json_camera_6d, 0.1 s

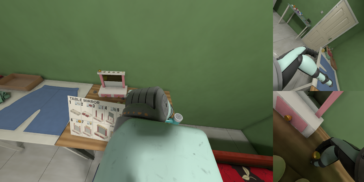R -47 88 910, -5 70 71, 9 -70 70, 28, tips 13 20 105, 18 61 105, 3 60 106. L -421 325 154, -32 -69 65, 92 -39 4, 81, tips 13 10 103, 18 -89 104, 3 -89 105. Base. Head -80 45. Camera 721, 5 -71 -71
{"right": {"position": [-0.047, 0.088, 0.910], "rotation": [-0.995, -0.095, 0.029, 0.088, -0.705, 0.704], "gripper": 0.028, "thumb": [0.013, 0.020, 0.105], "index": [0.018, 0.061, 0.105], "middle": [0.003, 0.060, 0.106]}, "left": {"position": [-0.421, 0.325, 0.154], "rotation": [-0.228, -0.609, -0.760, 0.919, -0.393, 0.039], "gripper": 0.081, "thumb": [0.013, 0.010, 0.103], "index": [0.018, -0.089, 0.104], "middle": [0.003, -0.089, 0.105]}, "base": [0.000, 0.000, 0.000], "head": [-1.396, 0.777]}

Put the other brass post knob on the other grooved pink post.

{"right": {"position": [-0.047, 0.088, 0.910], "rotation": [-0.995, -0.095, 0.029, 0.088, -0.705, 0.704], "gripper": 0.019, "thumb": [0.013, 0.025, 0.105], "index": [0.018, 0.056, 0.105], "middle": [0.003, 0.054, 0.106]}, "left": {"position": [-0.421, 0.325, 0.154], "rotation": [-0.227, -0.609, -0.760, 0.919, -0.392, 0.040], "gripper": 0.081, "thumb": [0.013, 0.010, 0.103], "index": [0.018, -0.089, 0.104], "middle": [0.003, -0.089, 0.105]}, "base": [0.000, 0.000, 0.000], "head": [-1.395, 0.777]}
